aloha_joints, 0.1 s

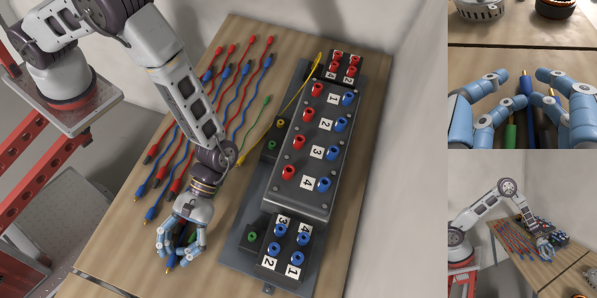R joints 85 47 105 -81 57 -129, 142 -600 30, -82 -21 -54, -29 95 8, 33, tips 18 -25 146, 18 24 147, -18 17 146, -18 -1 140. Torso joints 361. Base. Camera 30 -827 852, 41 34 -85, 64 -77 1
[1.485, 0.825, 1.830, -1.411, 0.998, -2.249, 0.26, 0.018, -0.025, 0.146, 0.018, 0.024, 0.147, -0.018, 0.017, 0.146, -0.018, -0.001, 0.140, 0.361, 0.000, 0.000, 0.000]

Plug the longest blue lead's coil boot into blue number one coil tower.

[1.485, 0.825, 1.830, -1.412, 0.998, -2.247, 0.27, 0.018, -0.025, 0.146, 0.018, 0.025, 0.147, -0.018, -0.004, 0.138, -0.018, 0.016, 0.128, 0.361, 0.000, 0.000, 0.000]
